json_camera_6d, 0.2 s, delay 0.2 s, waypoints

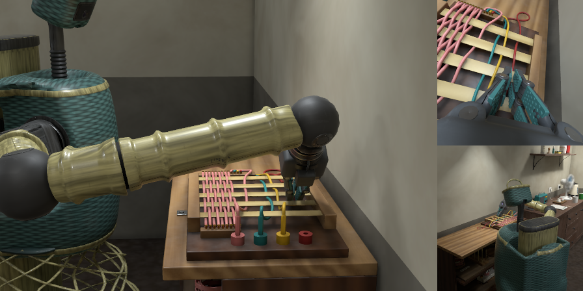R 153 89 1116, -3 56 83, 100 -2 5, 7. Base. Camera 432, 0 -97 -26
{"arm": {"position": [0.153, 0.089, 1.116], "rotation": [-0.046, -0.827, 0.560, 0.999, -0.022, 0.050], "gripper": 0.007}, "base": [0.000, 0.000, 0.000]}

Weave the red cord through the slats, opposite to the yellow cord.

{"arm": {"position": [0.153, 0.083, 1.126], "rotation": [-0.050, -0.653, 0.756, 0.999, -0.016, 0.052], "gripper": 0.000}, "base": [0.000, 0.000, -0.001]}
